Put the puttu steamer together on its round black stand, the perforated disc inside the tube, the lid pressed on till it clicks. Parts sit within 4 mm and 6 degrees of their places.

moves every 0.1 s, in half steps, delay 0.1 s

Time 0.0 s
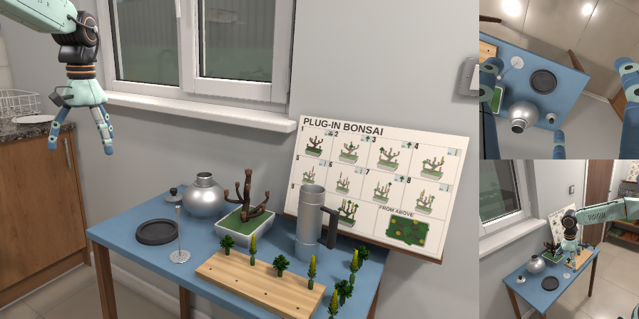C520 R414558437500600500424500565142t500418647i571541647m429541647e398478353

hold
B503502500
B512508500
B524515500
B535522499
B543527499
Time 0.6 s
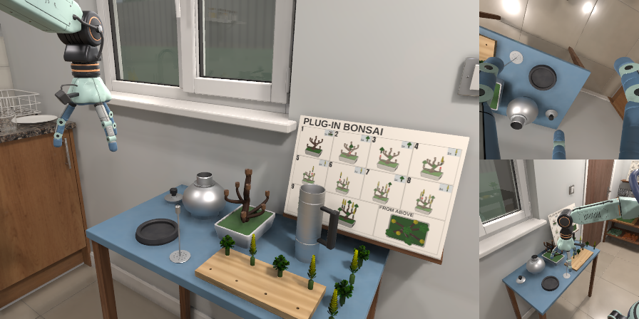C520 R415558447500600500424499565142t500418647i571541647m429541647e400478364

B549530500
B552532500
B551532499
B547530499
B541526500
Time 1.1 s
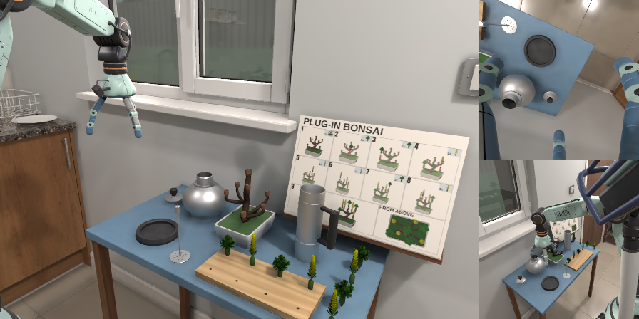C520 R420558480500600500424500565142t500418647i571541647m429541647e404478395

B532521500
B522514500
B509505500
hold
hold
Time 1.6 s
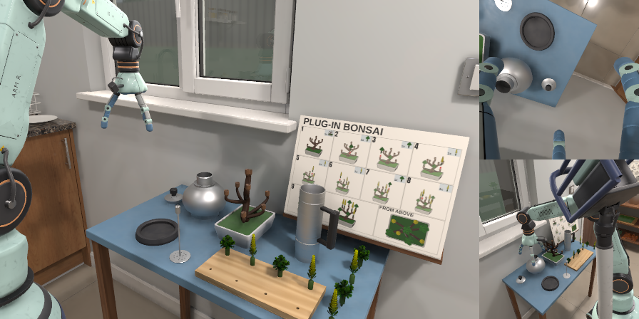C520 R422558491500600500424500565142t500418647i571541647m429541647e406478407

hold
hold
hold
hold
R511510502t500503500i497498500m503498500
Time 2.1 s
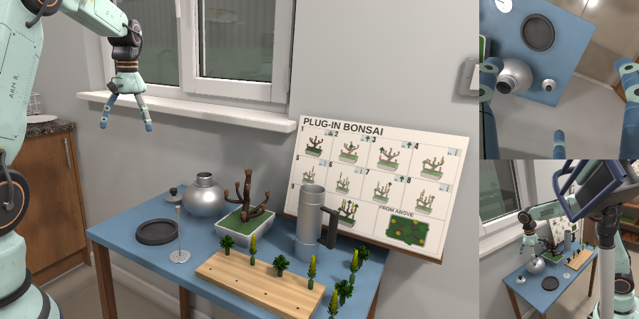C520 R422558491500600500424500565142t500418647i571541647m429541647e406478407

R527520509t500512500i490494500m510494500
R546532515i490494500m510494500
R561542521t500510499i491495499m509495499
R573548525t500507499i491495499m509495499
R580550526t500506500i490495500m510495500
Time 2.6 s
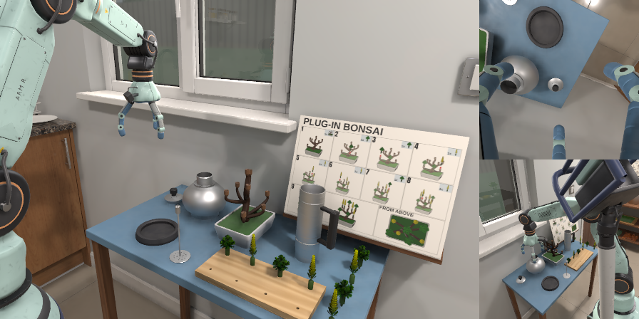C520 R435567495499600500424499565117t500433646i558533647m443533647e411483415

R582550528t500505500i495498500m505498500
R582552528t500506500i495497500m505497500
R580552526t500507500
R577552525t500502501i491494500m509494500
R575554526t500501500i499499500m501499500
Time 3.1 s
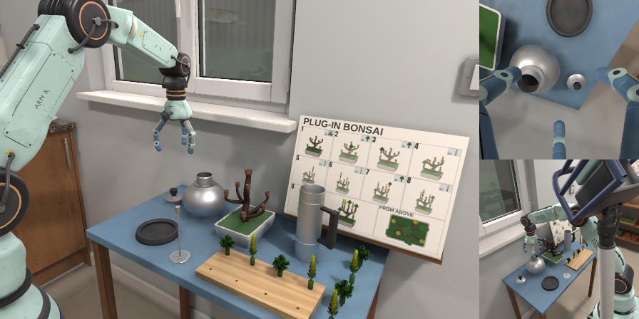C520 R457581502499600500424499565098t500441647i549528646m451528646e422495427

R575558524i497498500m503498500
R565562521501500497500t500503500i503502500m497502500
R551560518t500502500
R529550511
R512536504
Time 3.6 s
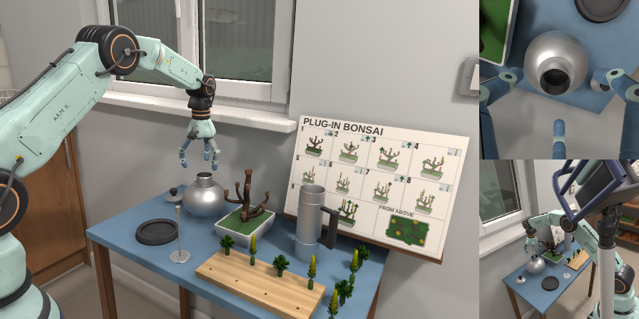C520 R473597507500600500424500565097t500443647i549528647m451528647e431508436

R503518501
hold
hold
hold
hold
R500510500t500506500i495497500m505497500
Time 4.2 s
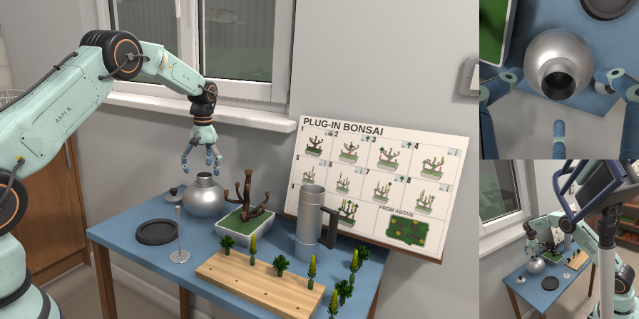C520 R473599507500600500424500565098t500443647i549528647m451528647e431508437

R503524501t500512500i489494500m511494500
R503536501
R500542500t500509500i490494500m510494500
R499536498t500511500i490494500m510494500
R500526500t500511500i490494500m510494500
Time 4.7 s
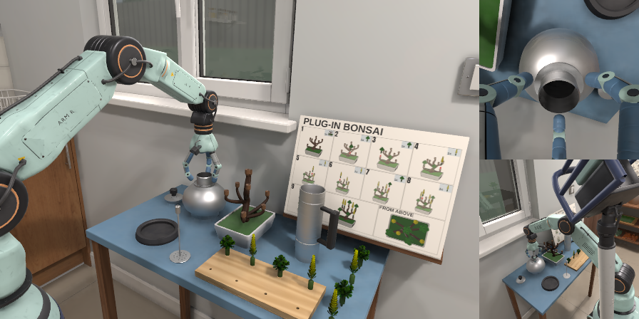C520 R473608508500600500424500565068t500457647i536521647m464521647e432512439

R500512500i494496500m506496500
R500504500t500506498i491495498m509495498
Rt500513496i482490494m518490494
Rt500520492i472484487m529484487
Rt500521492i470484486m530483486
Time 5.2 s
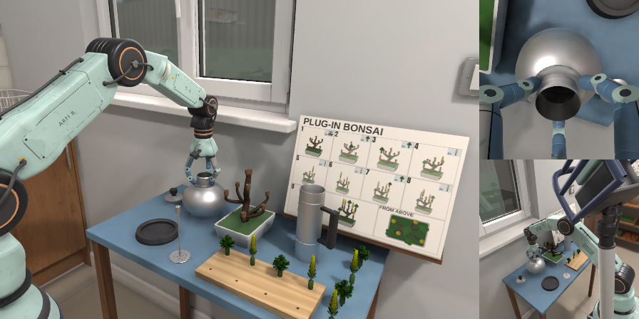C520 R473610508500600500424500565054t500467646i532517647m469518647e433512439

hold
hold
hold
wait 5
R499484498
R496466495
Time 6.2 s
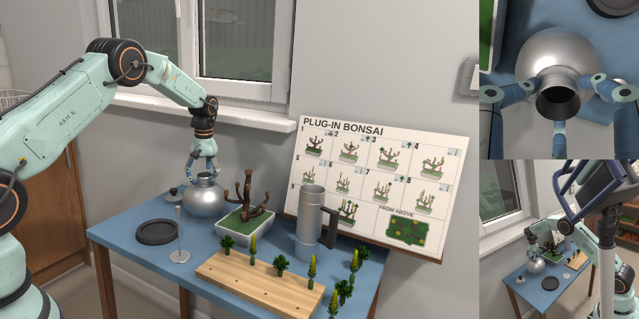C520 R473609507500600500424500565054t500468645i532516647m470519647e432512438

R483448483
R468438465
R451442447
R438458435
R434472428498500501500
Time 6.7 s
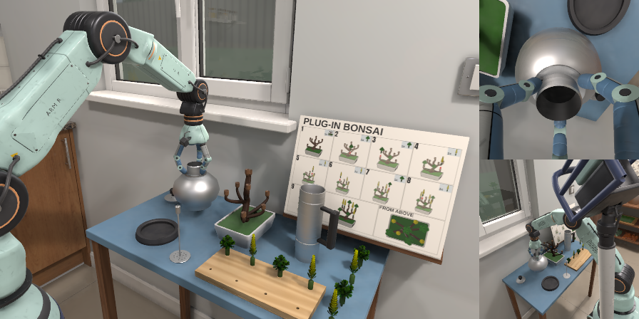C520 R463596497500600501424500565054t500468645i533516647m470519647e425496427

R432480424
R431494427
R429508428
R438522433
R447532442
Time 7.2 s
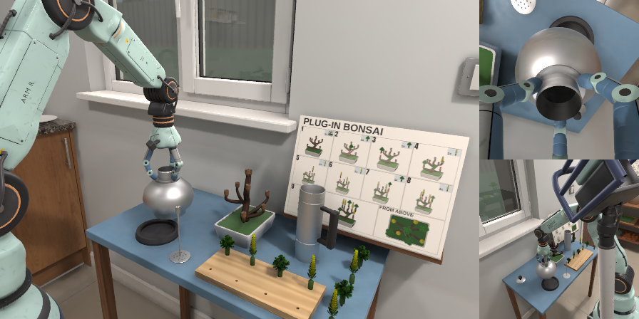C520 R444596477501600500424500565054t500468645i533516647m470519647e415483412

R468534465
R484532485
R495518498
R500504500
hold
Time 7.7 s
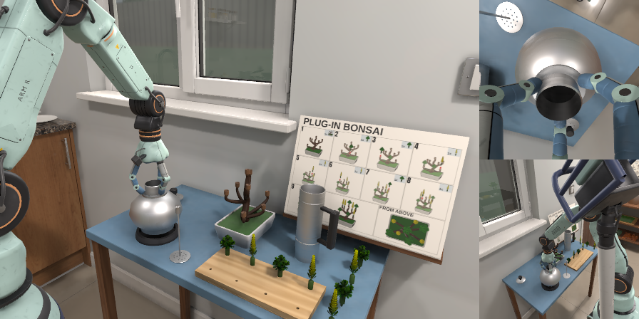C520 R440603472500600500424500565054t500468645i533516647m470519647e414483412

hold
hold
R499502503
R499506504
R499508504
R501508502
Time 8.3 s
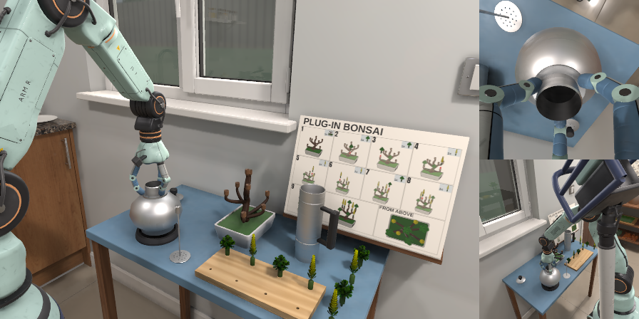C520 R440604473500600500424500565054t500468645i533516647m470519647e415483414

R500508500
R499508498
R500508500
R500508500
R500508500
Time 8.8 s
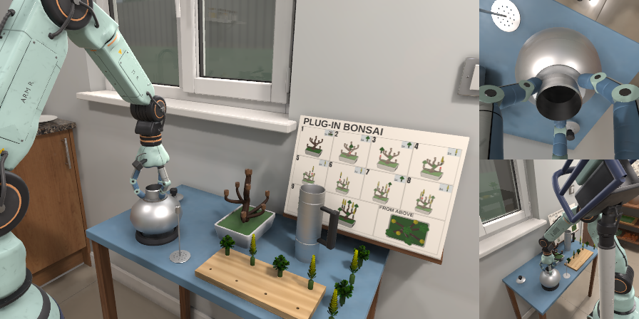C520 R440607473500600500424500565054t500468645i533516647m470519647e415484415

R500508500
R500508500
R499508498
R499498498
hold
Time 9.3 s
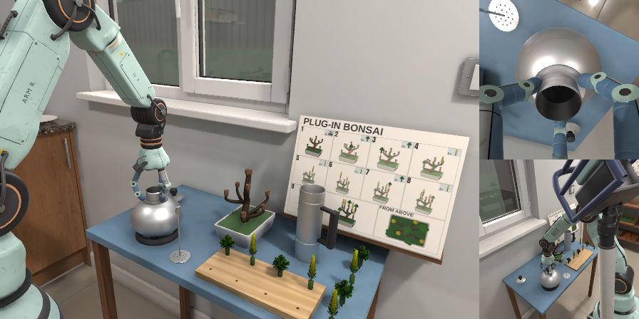C520 R440608473500600500424500565054t500468645i533516647m470519647e416485416

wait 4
R500502500t500516494i472487488m525483488
R500500500t500501500i488496497m509493497
R500486500t500480502i510509500m487506500
R502466499t500474501i520515500m477511500
R509442497500498500500t500472500i523515500m475513500
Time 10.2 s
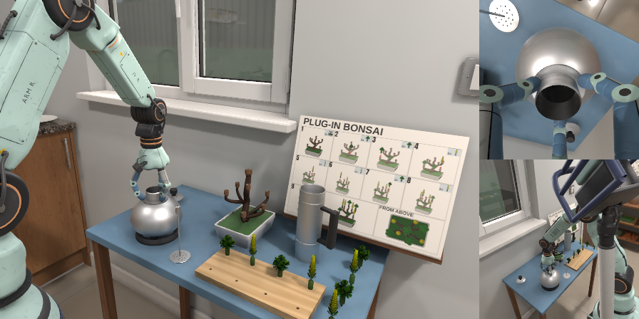C520 R440606473500600500424500565063t500458647i534519647m467520647e415483414

R521432493500496500500t500486499i515509499m484508499
R548436485501494497500t500495500m494503499
R573446478501494497500i501501500
R589454474502494499500t500501500
R594462472501492497500
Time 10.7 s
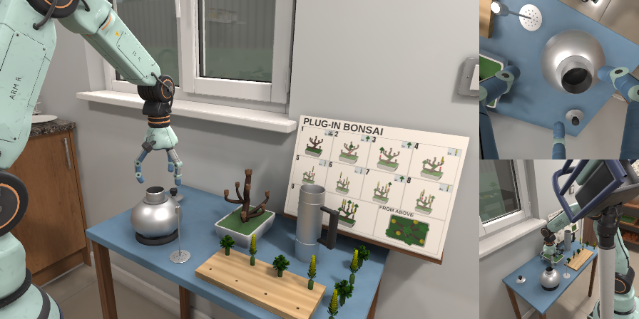C520 R452590469501600501421500562107t500438647i553531647m447530646e415480405

R592468471501492497500
R592472471503490497500
R598476471502490495500
R599478473501490496500
R597482475501490497500
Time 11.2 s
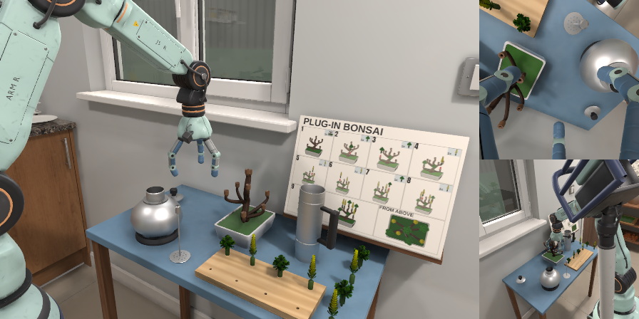C520 R479581461503600504416500555106t500439646i553531647m447530646e422481404

R597486475503490497500
R602488476502490495500
R602488476502490495500
R600492477503490497500
R600494477503492497500
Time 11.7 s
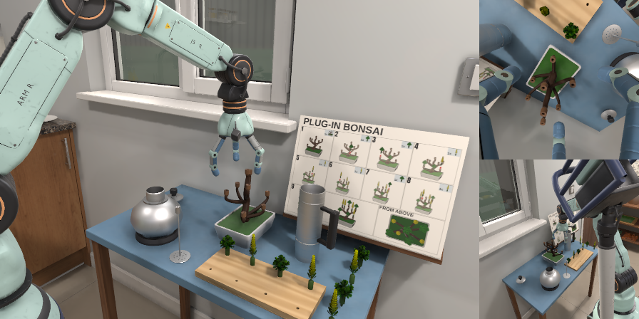C520 R506577454505600507411501546106t500439646i553531647m447530646e435488405

R602498476502492495500
R602500476502492495500
R601502479503492497500
R601504479503492497500
R593514481503494497500
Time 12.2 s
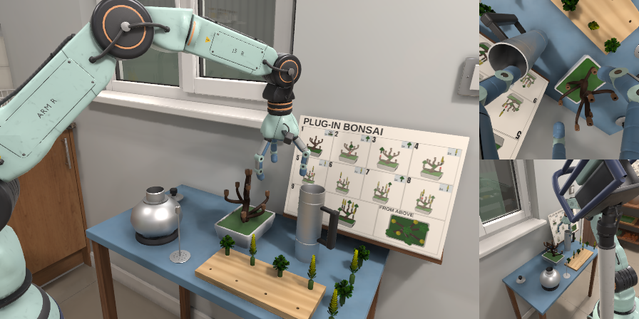C520 R534577447506599510408502538106t500439646i553531647m447530646e454503406

R584522485503496497500
R559526492
R529526498
R509516501
R502506499
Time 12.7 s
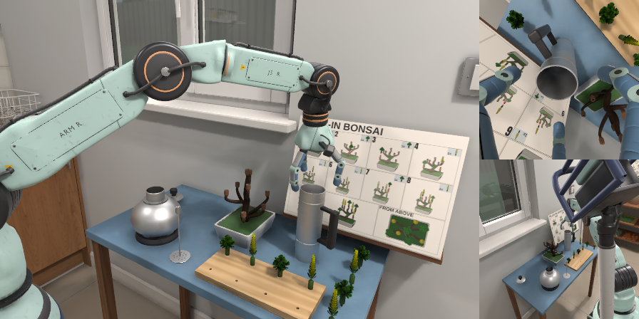C520 R550582444507599512407502536106t500439646i553531647m447530646e464516406

hold
hold
hold
hold
R501498502
hold
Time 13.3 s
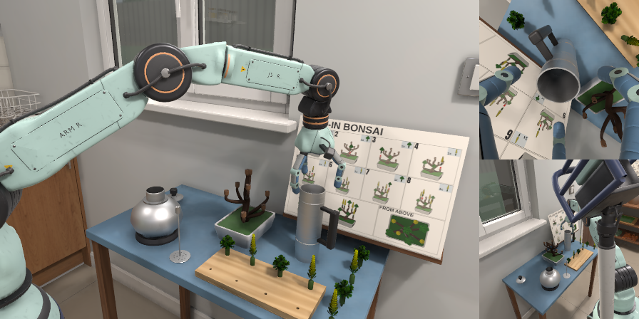C520 R550583445507599512407503536106t500439646i553531647m447530646e464515406

hold
hold
R500514500t500512500i490494500m511494500
R500528500
R501544502500498500500i490494500m511494500
R504550505t500505500i490494500m511494500
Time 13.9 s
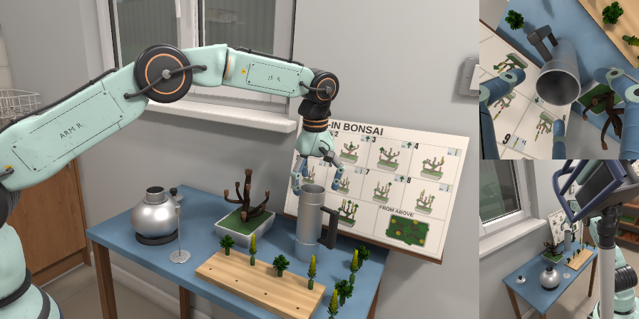C520 R550587445507599512407503536087t500449646i545526647m456525646e465517407

R504544505i490494500m510494500
R501530504499500498500t500504500i490494500m510494500
R501516502t500511500i495497500m504498500
Rt500508500i499499500m501500500
Rt500504499i492495498m508496498
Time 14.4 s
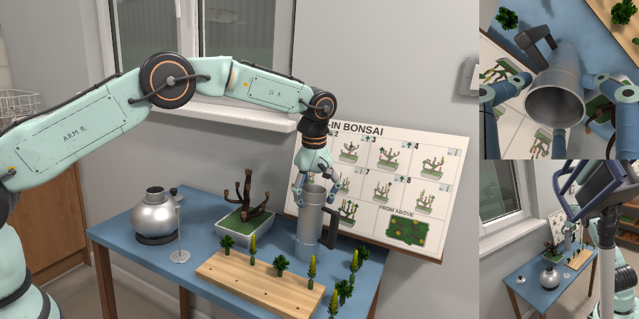C520 R551595445508599512406503535065t500457647i534520647m467519647e466519408

R500500500t500510497i479487492m520488493
Rt500519494i469482486m530483487
Rt500521494m528485488
hold
Ri472485488
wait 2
R498482501
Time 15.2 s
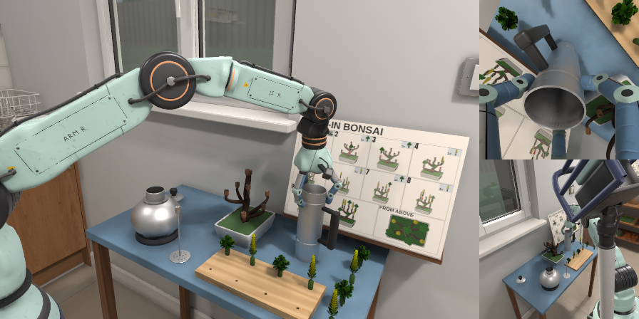C520 R551596445508599512406503535061t500458646i532518646m469517646e466519408

R496460499
R482436496
R464422494i471485488m527487489
R446416492
R433416490
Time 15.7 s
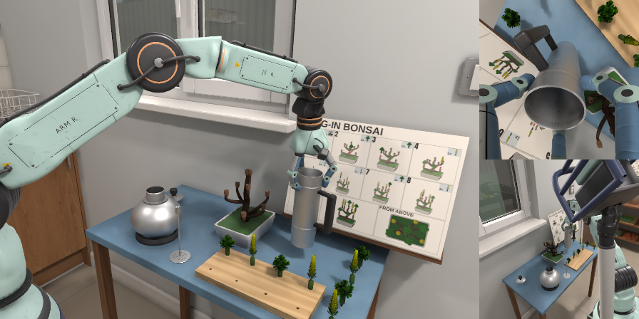C520 R543579445508599512406504535061t500458646i532519646m469517646e458507405

R427424486
R421430482
R418438479
R413442476498500501500m528487488
R406452475
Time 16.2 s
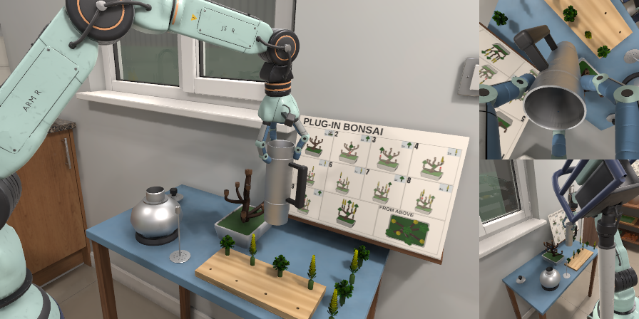C520 R522561440509599512407504535061t500458646i532519646m469518646e437487399

R402462476
R401470485
R399476498
R397480514
R398482528
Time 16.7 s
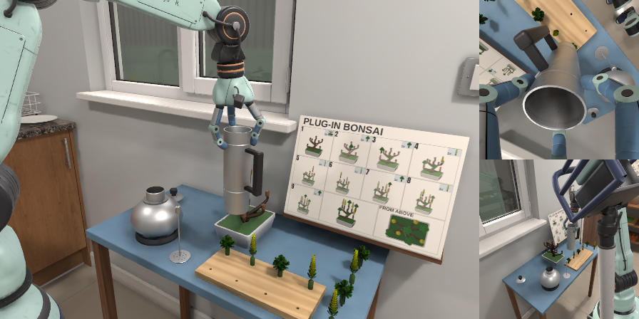C520 R494553438509599511407504535061t500458646i532519646m469518646e413475391

R404484541
R408484550
R410486556
R412490557500500500500
R414490561
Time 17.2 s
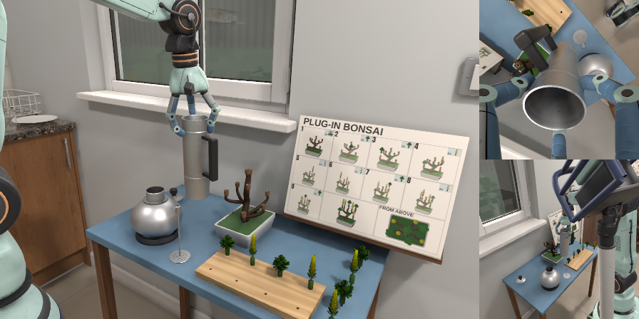C520 R469550451509599511407505536061t500458646i532519646m469518646e402472385

R414490561i471486488m528488488
R412494564
R414498563
R419504559
R427512552
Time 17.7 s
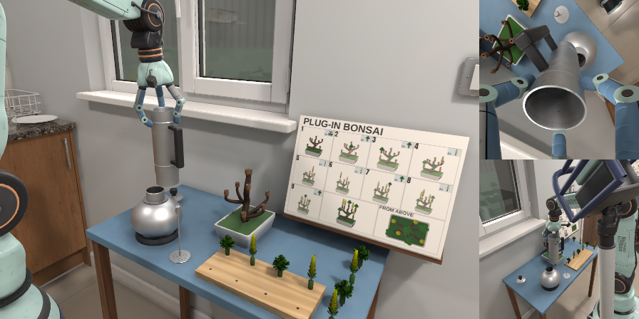C520 R446549468509599510407505536060t500459646i532519646m469518646e402472385

R452522537
R475524520
R490516508
R496504501500498500500
hold
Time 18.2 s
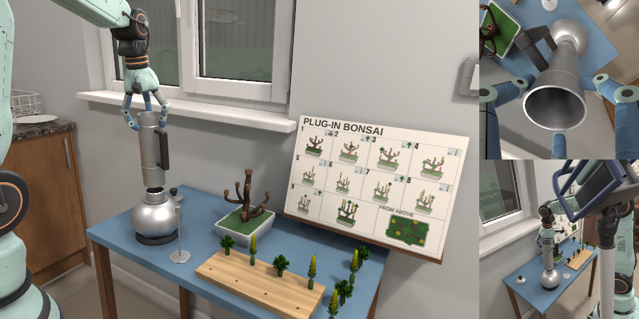C520 R439553473509599511406505535060t500459646i532519646m469518646e403472387

R500498500500500500500
hold
R501504502
R502508499498500501500
R502510499
R502510499
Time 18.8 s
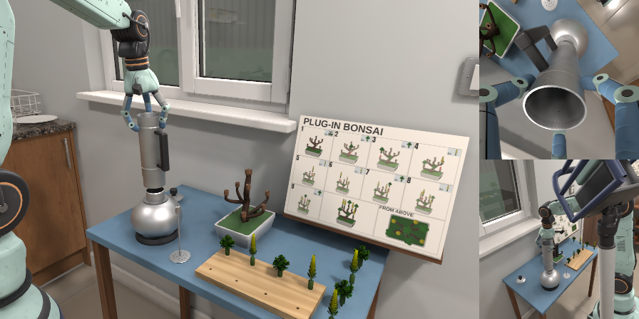C520 R439555473508599510406504535060t500459646i532519646m469518646e403473388

R502510499t500519495i470487488m528488488
R500508500
R500508500
R500510500
R499510498
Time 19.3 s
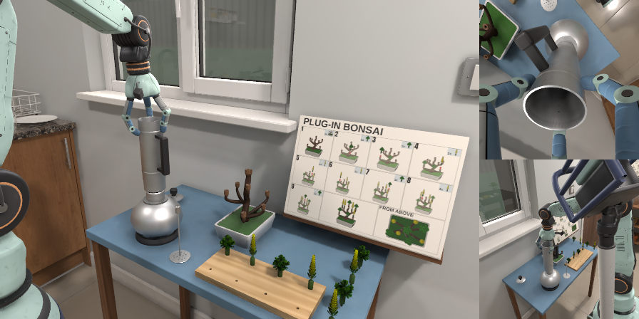C520 R439558473508599510406504535060t500459646i532519646m469518646e404473389

R499510498
R500508500
R500510500
R500510500
R500510500
